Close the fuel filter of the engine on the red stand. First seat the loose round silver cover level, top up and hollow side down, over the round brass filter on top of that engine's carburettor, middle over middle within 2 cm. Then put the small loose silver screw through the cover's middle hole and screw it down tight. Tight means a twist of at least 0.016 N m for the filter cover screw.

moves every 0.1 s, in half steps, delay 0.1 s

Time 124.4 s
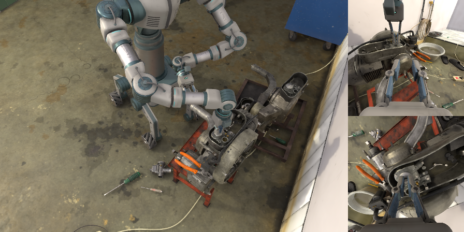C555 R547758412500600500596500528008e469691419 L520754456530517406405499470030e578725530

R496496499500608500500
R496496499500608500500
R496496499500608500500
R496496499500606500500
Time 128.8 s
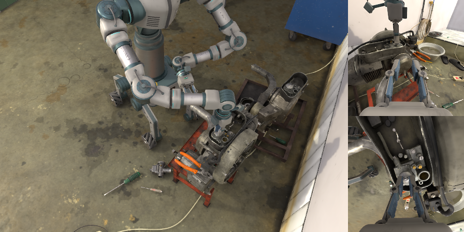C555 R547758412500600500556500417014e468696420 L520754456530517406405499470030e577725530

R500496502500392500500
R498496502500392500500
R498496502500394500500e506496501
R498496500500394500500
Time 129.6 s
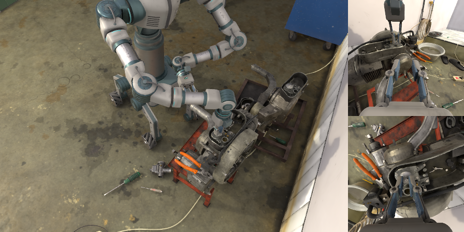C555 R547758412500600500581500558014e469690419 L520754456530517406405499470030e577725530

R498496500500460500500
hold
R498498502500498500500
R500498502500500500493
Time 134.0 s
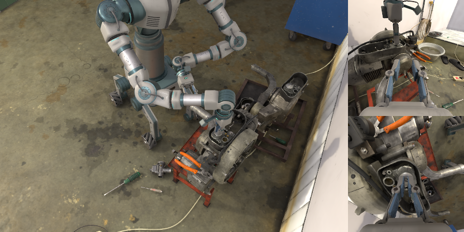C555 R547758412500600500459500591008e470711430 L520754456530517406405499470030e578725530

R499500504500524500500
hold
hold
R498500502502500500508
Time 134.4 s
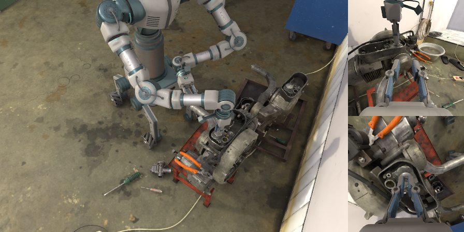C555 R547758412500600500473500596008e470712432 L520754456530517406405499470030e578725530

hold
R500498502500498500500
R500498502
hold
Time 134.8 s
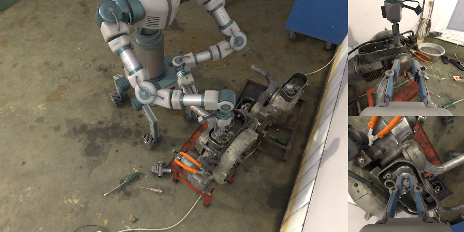C555 R547758412500600500473500596016e470711432 L520754456530517406405499470030e578725530

hold
R498492502500500500519
R498482502500500500534
R497468504
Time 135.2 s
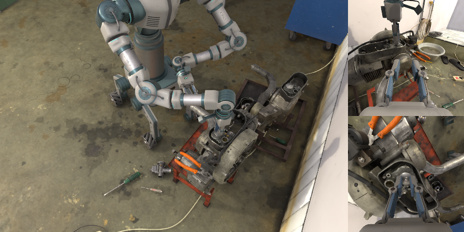C555 R547757412500600500473500596024e470711431 L520754456530517406405499470030e578725530

R493456509500500500532
R483446516
R476440523500500498507e489504494
R472442526e485502492
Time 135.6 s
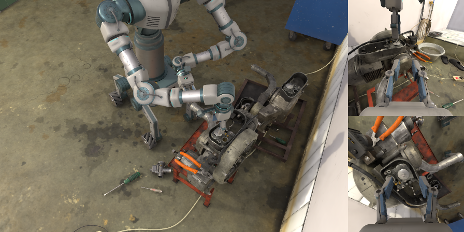C555 R545748414500600500473500596066e469710430 L520754456530517406405499470030e578725530

R470446526e483488481
R476456523e487484482
R483470516
R491486509
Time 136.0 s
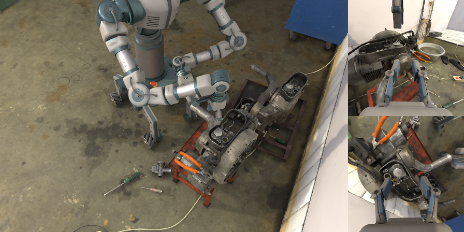C555 R539738419501600500473501596070e465709427 L520754456530517406405499470030e578725530

hold
hold
hold
hold
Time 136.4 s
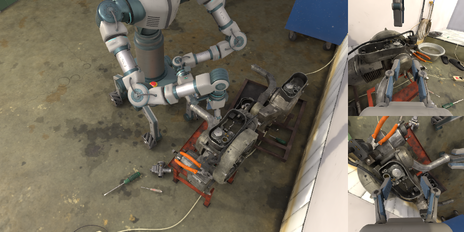C555 R539737420500600500473500596070e464709426 L520754456530517406405499470030e578725530

hold
hold
hold
hold
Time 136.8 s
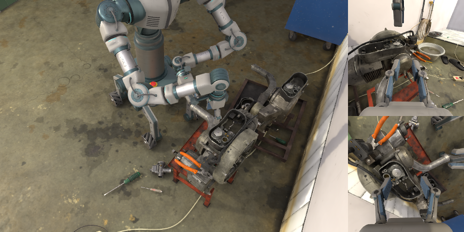C555 R539737420500600500473500596070e464709426 L520754456530517406405499470030e578725530

hold
hold
hold
hold
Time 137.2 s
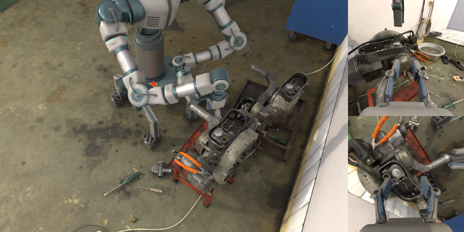C555 R539737420500600500473500596070e464709426 L520754456530517406405499470030e578725530

hold
hold
hold
hold
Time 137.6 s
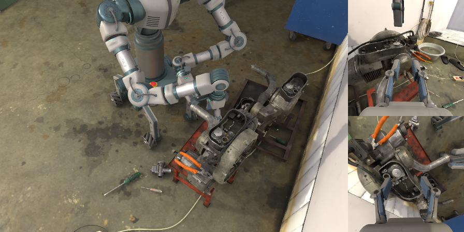C555 R539737420500600500473500596070e464709426 L520754456530517406405499470030e578725530

done
